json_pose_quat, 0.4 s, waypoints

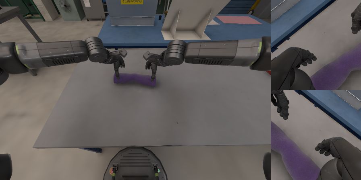R 558 -86 83, -3 15 -99, 98 19 0, 89, tips 15 -5 124, 21 98 125, 4 99 125, -13 100 122, -28 99 105. L 574 87 84, -4 -15 -99, -98 19 1, 89, tips 15 5 124, 21 -99 126, 3 -99 125, -13 -100 122, -27 -97 106. Base. Head 0 46. Camera 138 0 482, 60 0 -80, 0 -100 0
{"right": {"position": [0.558, -0.086, 0.083], "rotation": [0.061, -0.634, -0.769, -0.049], "gripper": 0.089, "thumb": [0.015, -0.005, 0.124], "index": [0.021, 0.098, 0.125], "middle": [0.004, 0.099, 0.125], "ring": [-0.013, 0.100, 0.122], "little": [-0.028, 0.099, 0.105]}, "left": {"position": [0.574, 0.087, 0.084], "rotation": [0.062, 0.634, -0.770, 0.045], "gripper": 0.089, "thumb": [0.015, 0.005, 0.124], "index": [0.021, -0.099, 0.126], "middle": [0.003, -0.099, 0.125], "ring": [-0.013, -0.100, 0.122], "little": [-0.027, -0.097, 0.106]}, "base": [0.000, 0.000, 0.000], "head": [-0.001, 0.799]}

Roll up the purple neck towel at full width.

{"right": {"position": [0.555, -0.085, 0.046], "middle": [0.004, 0.098, 0.125], "ring": [-0.013, 0.099, 0.122]}, "left": {"position": [0.573, 0.088, 0.047], "rotation": [0.061, 0.634, -0.770, 0.045], "thumb": [0.015, 0.006, 0.124], "middle": [0.004, -0.099, 0.125], "little": [-0.028, -0.098, 0.106]}}
